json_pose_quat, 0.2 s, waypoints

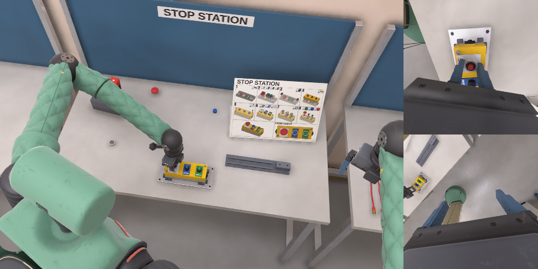R 605 -533 648, 0 0 -100, 0 -100 0, 110. L 565 111 80, 0 0 -100, 98 20 0, 30. Base. Camera 1 -429 1525, 45 31 -84, 59 -80 2
{"right": {"position": [0.605, -0.533, 0.648], "rotation": [0.000, -1.000, 0.000, 0.001], "gripper": 0.110}, "left": {"position": [0.565, 0.111, 0.080], "rotation": [0.000, -0.631, -0.776, -0.001], "gripper": 0.030}, "base": [0.000, 0.000, 0.000]}

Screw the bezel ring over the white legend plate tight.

{"left": {"position": [0.566, 0.111, 0.080], "rotation": [0.000, -0.794, -0.608, 0.000], "gripper": 0.020}}
